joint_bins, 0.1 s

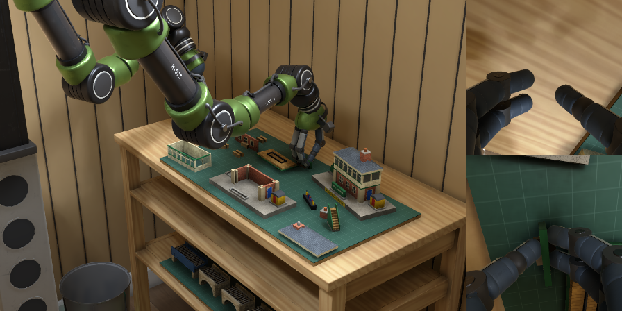R joints -16 28 66 -11 -61 -161, 667 -62 33, -9 0 -100, -100 0 9, 3, tips 0 -10 146, 12 10 147, -12 10 147. L joints 21 20 88 42 -105 101, 575 338 93, 0 0 -100, 34 -94 0, 18, tips 0 18 145, 12 -17 147, -12 -17 147. Torso joints 702. Base. Camera -471 -1318 862, 53 73 -44, 81 -59 -1

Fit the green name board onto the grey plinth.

128 128 128 128 128 128 0 128 130 127 128 126 127 128 126 127 128 128 128 128 128 128 35 128 128 128 128 128 128 128 128 128 128 128 128 128
